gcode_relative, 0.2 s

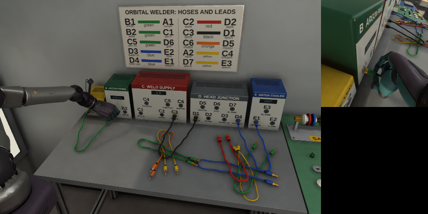R 719 -42 32, 43 -1 -90, -1 -100 0, 0, tips 13 38 106, 19 56 108, 6 45 62, -10 43 56, -22 42 51. Base. Camera -316 -541 761, 83 19 -53, 20 -98 -5

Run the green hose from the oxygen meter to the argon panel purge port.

G91 G1 X6.9 Y2.6 Z1.6
M100 (base) -0.5 -0.1 0.0
